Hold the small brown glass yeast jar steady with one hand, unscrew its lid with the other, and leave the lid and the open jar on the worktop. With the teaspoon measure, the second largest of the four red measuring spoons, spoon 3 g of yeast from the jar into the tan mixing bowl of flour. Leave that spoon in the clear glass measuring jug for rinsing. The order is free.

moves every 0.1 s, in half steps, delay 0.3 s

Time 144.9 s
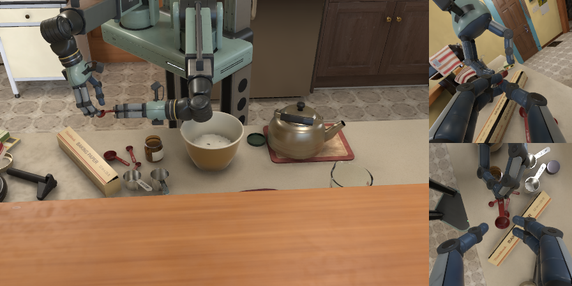C537 R415675521532595496486500401040t500471645i512528646m488528646e399622549 L431679518401513511516559579000t500506644i512495646m488499645e490665536

R543500627492498457500 L548446492498492499500
R555522618492500446500 L562432488498490499500
R564546587490504439500 L569422487498488499500
R566568547490508435500 L573418486499486497500
R563588502489512436500 L575416487499488497500
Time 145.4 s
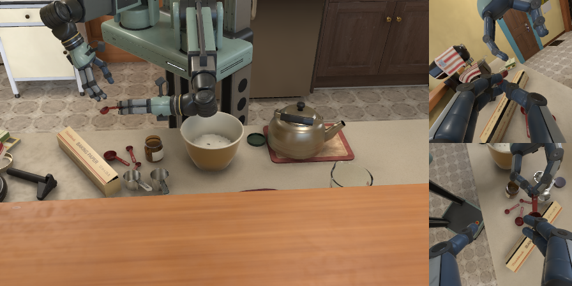C537 R419670540547588494488499401077t500452645i512547646m488546646e395621568 L436674517401514508515559579000t500506644i512495646m488499645e493661537

R556600459491516443500 L575416487499488497500
R546606425493518450500 L576414485499488497500
R538606403494518459500 L576414485499486497500
R530602396495516468500 L574414484499486497500
R522590399496514475500 L573416486499486497500
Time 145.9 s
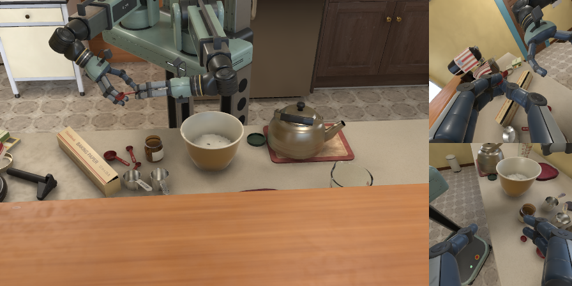C537 R434685547580558484481498402078t500452645i512547646m488547646e391652580 L452656513401516499509560580000t500506644i512495646m488499645e507645539

R516574414496512482500 L571420487499488496500
R511552436498510489500 L564426489499488496500i500510496
R506532460498506493500 L552438491
L536454494501494498500
L523472496500496500500
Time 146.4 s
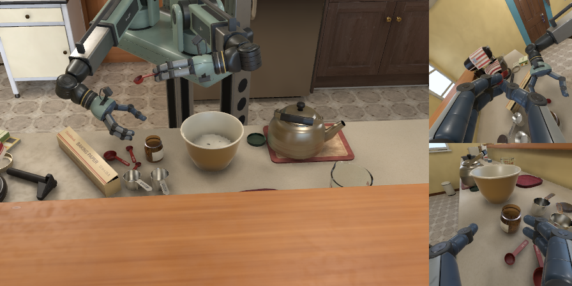C537 R439701529588541475472500404078t500452645i512547646m488547646e391671568 L465641510402518490503560580000t500506644i512495646m488499645e516634540

hold
R498500499
L499496502
hold
hold
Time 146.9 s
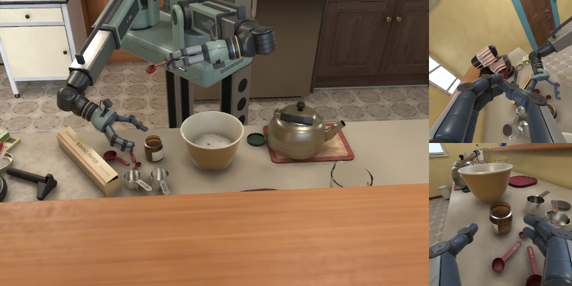C537 R440706524588538472470500405078t500452645i512547646m488547646e391677565 L473633509403520486501560580000t500506644i512496646m488499645e523626540

hold
hold
L496498501
hold
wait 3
R504502501 Lt500486492i500514493m500511495
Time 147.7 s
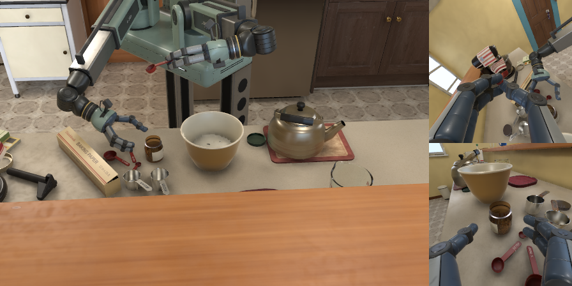C537 R440706524588538472470500405078t500452645i512547646m488547646e391677564 L473633509403520486500560580000t500506644i512496646m488499645e523626540

R509508499 Lt500484491i500515492m500512494
R521518495 Lt500483491i500516492m500512494
R531526490
R541532487
R543534486
R541530487
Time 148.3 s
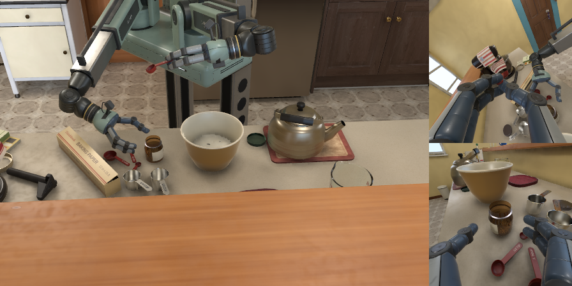C537 R442707523588538472470500405078t500452645i512547646m488547646e392678564 L473633509403520486500560580000t500505644i512496646m488500645e522626540

R534522489
R526514493
R517508495t500506500i500494500m500494500
hold
hold
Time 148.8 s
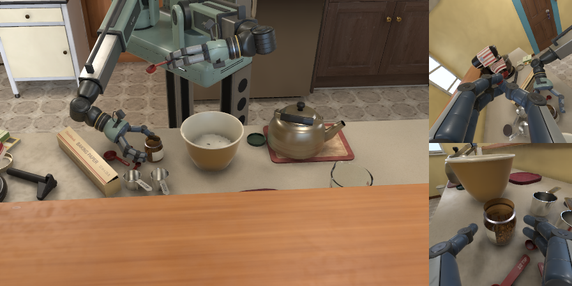C537 R450714520588538472470500405078t500452645i512547646m488547646e399683561 L473633509403520486500560580000t500505644i512496646m488500645e522626540

Rt500505500i500495500m500495500
R499498502t500504500i500495500m500495500
Rt500504500i500495500m500495500
Rt500505500i500495500m500495500
Rt500505500i500495500m500495500
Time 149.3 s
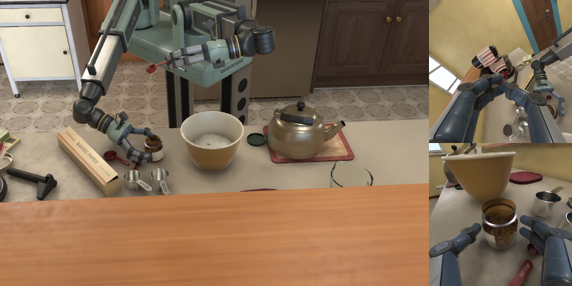C537 R452715520588538472470500405064t500459645i512540646m488540646e401684561 L473633509403520486500560580000t500505644i512496646m488500645e522626540

Rt500505500i500495500m500495500
Rt500501500i500499500m500499500
Rt500508498i500495499m500495499
Rt500517496i500488498m500488498
Rt500523494i500483497m500483497
R498492499
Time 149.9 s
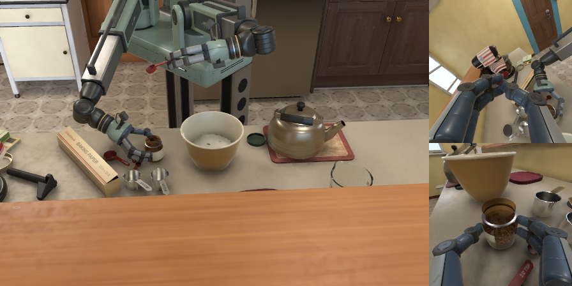C537 R452714520588538472470500405054t500464646i512535646m488535646e401684561 L473633509403520486500560580000t500505644i512496646m488500645e522626540

R498482499t500522494i500482496m500482496
R497466501
R497450501500502500500
R497436501503504503500
R495428496507508509500
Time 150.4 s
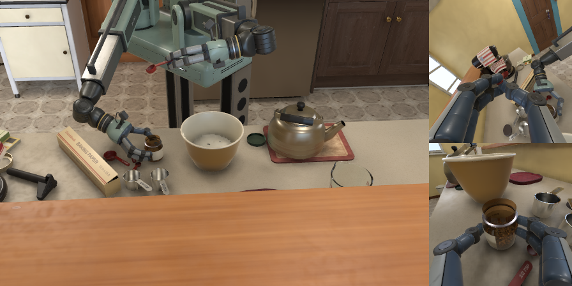C537 R452713520588538472470500405050t500466645i512534646m488534646e401683561 L473633508403520486500560580000t500505644i512496646m488500645e522626540

R492426493514514520500 Lt500485492i500517491
R489428490518522528500
R487432489521530535500
R486434486520536539500
R484434486517542540500
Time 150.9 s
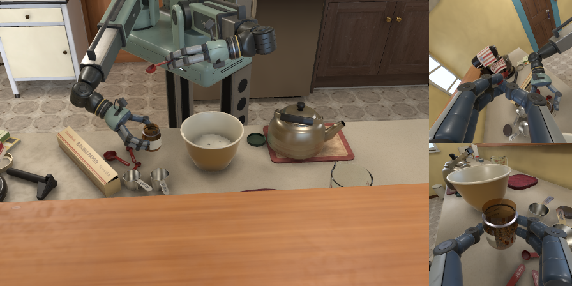C537 R451701519584545470465502406050t500466645i512534646m488533646e402672562 L473633509403520486500560580000t500505644i512496646m488500645e522626540

R485434484511546540500
R483432483503550539500
R483432483497552537500
R481430482488554534500
R481430482481554529500
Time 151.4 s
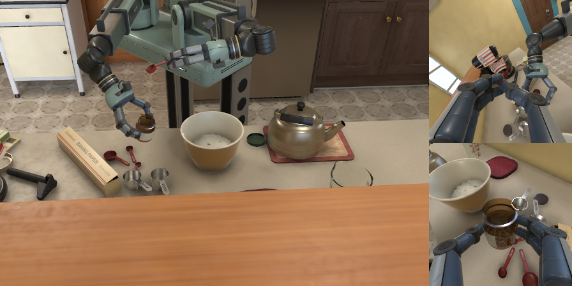C537 R448689516559569458441501419050t500466645i512534646m488533646e411649566 L473633509403520486500560580000t500505644i512496646m488500645e522626540

R481430482470552525500
R481428482463548520500
R479428482456544516500
R477428481449538511500
R477432481445530510500
